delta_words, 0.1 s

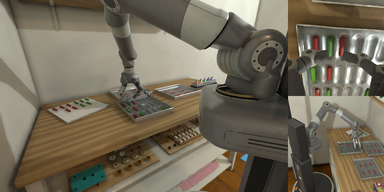R -94 289 806, -2 99 12, 86 -5 51, 29, tips 0 -27 158, 30 124 158, 0 25 160, -30 120 161. Base. Camera 332, -1 32 95, 100 3 0

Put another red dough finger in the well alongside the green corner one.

R left 45 up 6 near 13 ccw 4 open 1t500500500i500501500m500500500r500505495 B500500500
